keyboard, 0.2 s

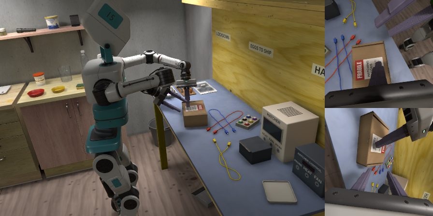R 52 703 1500, 81 59 0, 59 -81 0, 60. L 96 756 1607, -1 91 -42, -100 0 2, 0. Base. Camera 859, -4 43 90, 100 9 0

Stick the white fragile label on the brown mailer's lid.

L> a5 r26 w18 z40
